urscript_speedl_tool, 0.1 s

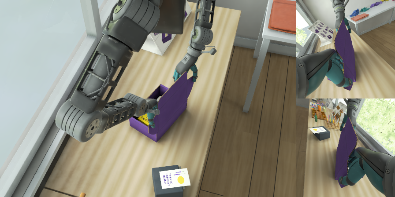R 149 1275 1098, 17 98 -13, -87 9 -49, 43, tips 16 18 124, 21 76 125, 4 77 125, -13 77 122. L -4 1272 896, 18 97 -14, -25 -9 -96, 44, tips 15 -17 125, 21 -77 126, 4 -76 125, -12 -77 122. Base. Camera 1455, -2 78 62, 100 2 0

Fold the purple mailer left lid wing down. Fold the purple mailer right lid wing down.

speedl(in_tool([-0.011, 0.017, -0.010, -0.01, 0.01, -0.77]), a=5) # right
rq_move(153) # right
set_thumb([0.001, 0.049, 0.000]) # right
set_index([-0.005, -0.022, -0.010]) # right
set_middle([0.003, -0.010, -0.010]) # right
set_ring([0.000, 0.020, 0.000]) # right
speedl(in_tool([-0.010, -0.006, -0.011, -0.03, 0.05, 0.75]), a=5) # left
rq_move(156) # left
set_thumb([0.001, -0.040, -0.010]) # left
set_index([-0.001, 0.020, -0.010]) # left
set_middle([0.000, 0.019, -0.010]) # left
set_ring([0.000, 0.000, 0.000]) # left
set_base([0.000, 0.000, 0.00])
